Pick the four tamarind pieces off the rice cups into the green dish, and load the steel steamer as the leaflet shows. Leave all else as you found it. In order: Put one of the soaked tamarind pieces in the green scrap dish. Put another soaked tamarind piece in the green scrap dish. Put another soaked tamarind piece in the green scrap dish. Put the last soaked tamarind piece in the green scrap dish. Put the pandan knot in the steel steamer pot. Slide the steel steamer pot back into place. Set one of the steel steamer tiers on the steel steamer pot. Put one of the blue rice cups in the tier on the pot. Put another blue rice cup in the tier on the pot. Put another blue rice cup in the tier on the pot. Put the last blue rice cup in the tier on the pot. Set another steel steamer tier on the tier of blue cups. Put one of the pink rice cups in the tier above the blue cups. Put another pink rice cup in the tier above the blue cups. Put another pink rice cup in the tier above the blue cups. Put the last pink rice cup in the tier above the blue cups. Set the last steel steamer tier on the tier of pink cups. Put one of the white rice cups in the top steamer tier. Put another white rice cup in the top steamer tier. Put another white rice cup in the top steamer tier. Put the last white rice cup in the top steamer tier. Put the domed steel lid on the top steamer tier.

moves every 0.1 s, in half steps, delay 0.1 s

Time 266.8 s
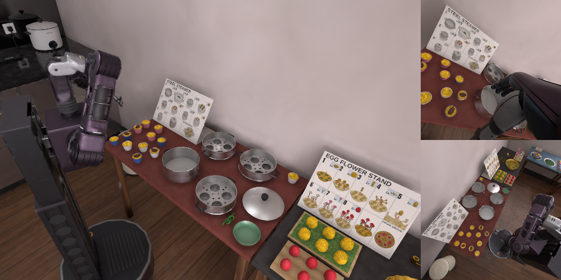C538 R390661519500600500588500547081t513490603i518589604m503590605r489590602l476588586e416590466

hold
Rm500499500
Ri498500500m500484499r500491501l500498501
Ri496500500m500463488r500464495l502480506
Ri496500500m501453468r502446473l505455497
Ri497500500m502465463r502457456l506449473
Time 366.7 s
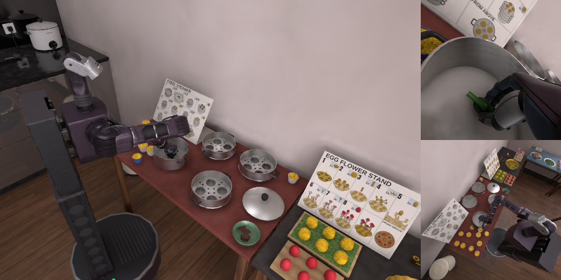C538 R456753539500600499583500555013t513525604i520550605m505550605r491535547l482535543e474667489

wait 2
Rt500508498i500496499m500496499
R498500500t500499500i500499500m500499500
Rt500498500i500502500m500502500
Rt500496500i500504500m500504500
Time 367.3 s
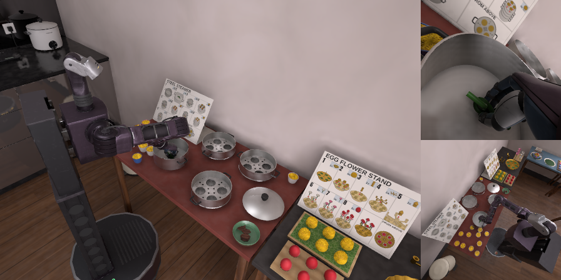C538 R456754539500600500583500555014t513524604i520551605m505551605r491535547l482535543e474668489

Rt500491500i500512500m500513500r500500501l500500501
Rt500491500i500512500r500499505l500500503
Rt500495500i500508500r500499504l500499503
Rl501498504
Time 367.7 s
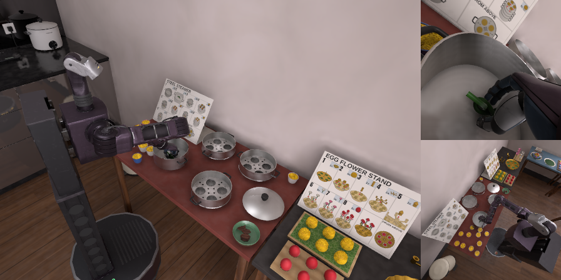C538 R456754539500600500583500555029t513518605i520558605m505559606r491535548l482535543e474668489

Rr500500502l500499503
hold
R498498500r500500502
R498496500l501500501
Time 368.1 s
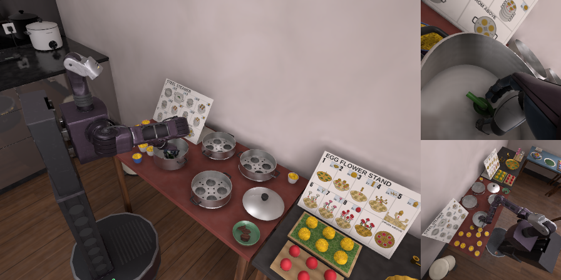C538 R455754539500600500583500555037t513514605i520563605m505564606r491534553l481534548e474668489

R498480500r500500502
R498454502
R500434500500494500500r500500502l500500501
R503424496500482500500
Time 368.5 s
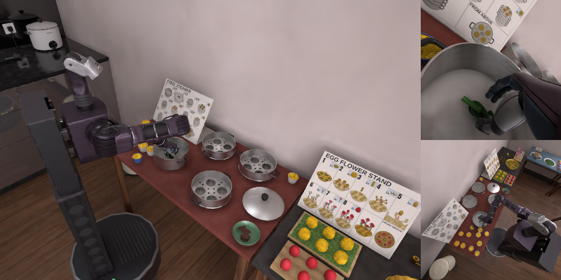C538 R455750539500600500583500555037t513514605i520563605m505564606r491534554l482533549e475665489

R505424493500472500500l500499501
R508430487498466500500e526442451
R511442483498462502500e527454439
R511458483500462502500
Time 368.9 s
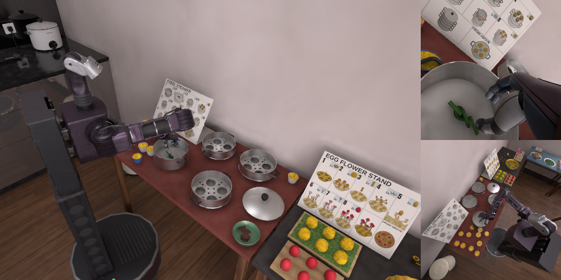C538 R457733537501600499570500572037t513514605i520563605m505564606r491534556l482533550e479653481

R513476482500460500500
R513490480500460500500e519494440
R513498482500462500500e519502440
R513500484500462500500e514504448
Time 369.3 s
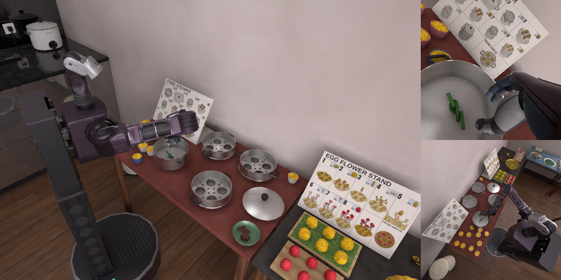C538 R460729533500600500547500588037t513514605i520563605m505564606r491534556l482533550e484647469

R513500484500462500500e512502449
R511502483500462500500e509498455
R510502485500462500500e505494464
R510502485500464500500
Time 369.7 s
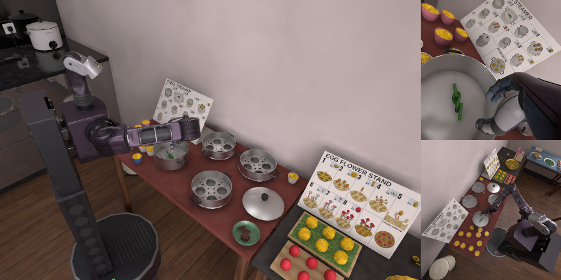C538 R463729529501600500520500598037t513514605i520563605m505564606r491534556l482533550e486648459

R510500485500462502500
R510500485498462502500
R508500485498462500500
R510502485500462500500
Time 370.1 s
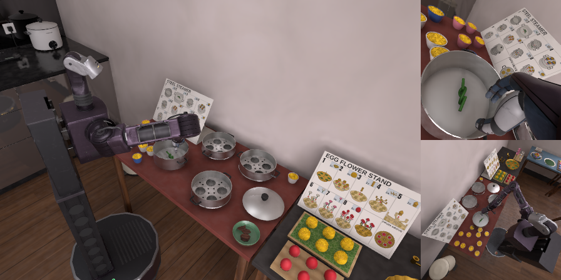C538 R466729526500600499492501600037t513514605i520563605m505564606r491534556l482533550e486642456

R508502485498468500500e489468519
R506500489498478500500e495484507
R505500495500486500500e501500496
R505500497500486498500e507514483
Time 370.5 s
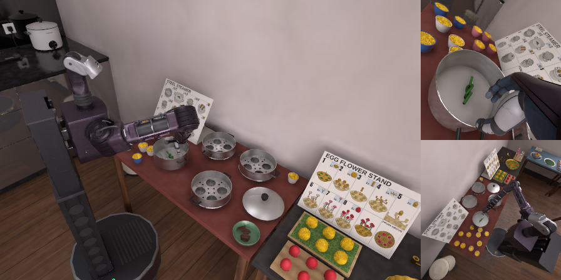C538 R468729524500600499473501596037t513514605i520563605m505564606r491534556l482533550e484636459

R499500496500484500500e511530469
R499500496500484502500e515550454
R503500490500478500500
R508500485500468500500
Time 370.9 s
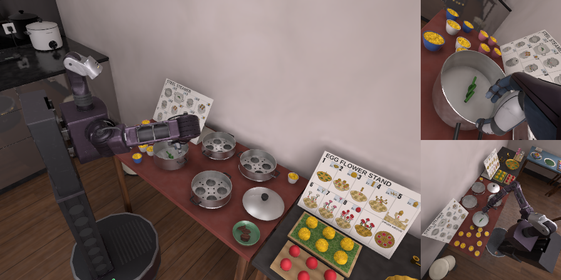C538 R468730523500600499462501593037t513514605i520563605m505564606r491534556l482533550e486642453

R511500483500462500500
R508500485500462500500
R505500491500474500500
hold
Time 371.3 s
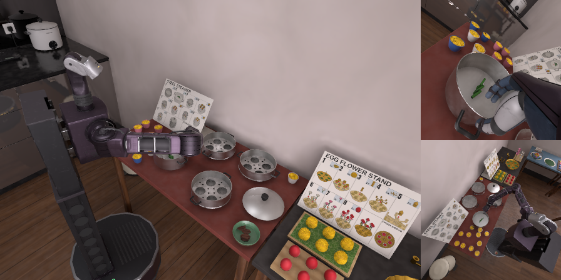C538 R471730519500600499440501580037t513514605i520563605m505564606r491534556l482533550e488654444

hold
hold
R498524500t500505500i500495500m500494500
R500544498
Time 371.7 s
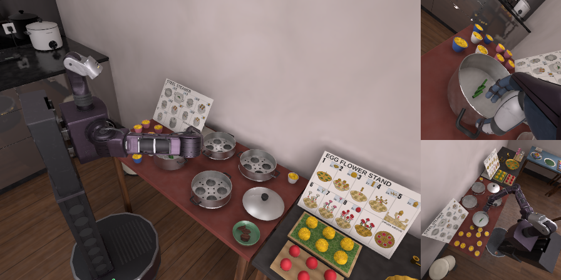C538 R471730519500600499438500579037t513515605i520563605m505564606r491534556l482533550e488656444

R500546498t500505500i500495500m500494500
R498536500t500502500i500499500m500499500
R498524502t500505499i500497499m500497499r500500499l500500499
R498514502t499503500i500498500m500499500r501500500l501500500
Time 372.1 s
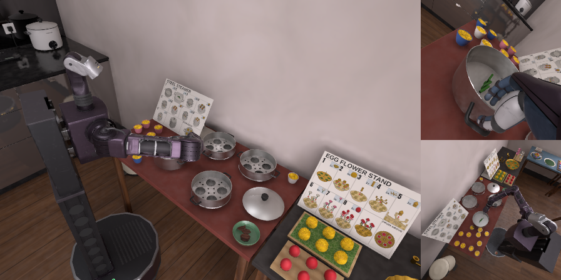C538 R471738519500600499438500579026t513519605i520558605m505558606r491534556l482533550e488662445

Rt500504499i500497500m500497499r500500499l501500499
R498500500t500499500i500501500m501500500r500500501l501500500
Rt500499500i500501500
Ri500501500m500501500
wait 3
R498498502
hold
hold
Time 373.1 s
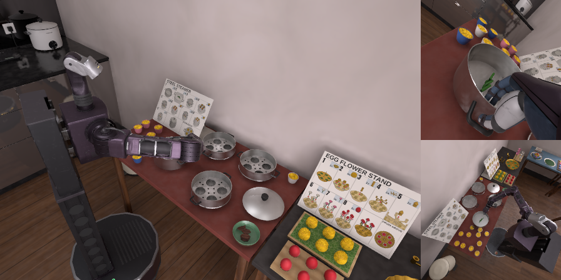C538 R471740519500600499438501579022t513522604i520557605m505557605r492534556l483533550e488663445

hold
Rt500504500i500496500m500496500
hold
Rt500504500i500495500m500496500
Rt500504500i500495500m500496500
Ri500495500m500496500
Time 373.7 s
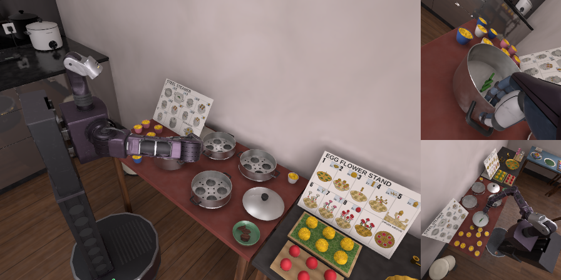C538 R471740519500600499438501579016t513525604i520553605m505553605r492534556l483533550e488663446

Rt500503500i500495500m500496500
Rt500504500i500499500m500495500
Rm500500501
Rt500504501m500501500
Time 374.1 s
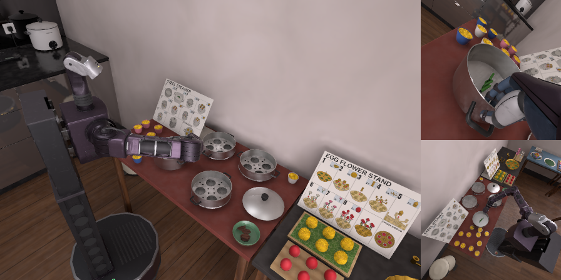C538 R471740519500600499438500579007t513529604i520549606m505549605r492534556l483533550e488663446

Rt500504500
Rt500505500
Rt500503499i500497499m500497499r500500499
R501498496t500508497i499494498m500494498r500500498l500500499e500494498
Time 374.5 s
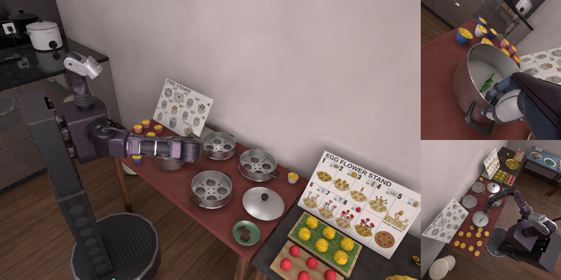C538 R471740519500600499438501579004t513534605i520550606m505550606r492534556l483533550e488663446

R506498489t501515493i498490497m499490496r500500497l500500498e500496490
R514500478t502519490i497488495m499488494e499498478
R524498465t502517491r500500498l501500498
R529498454t502517492i498487495m499488494r500500498l501500498
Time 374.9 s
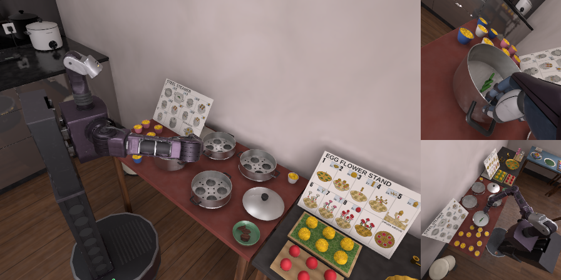C538 R473740517500600499438500579000t513538603i520549606m505549605r492534553l482533548e488662444

R534498449r500500498
R536498447i498488496r500500498l500500498
R537498445r500500498l500500498
R534498449e492500458
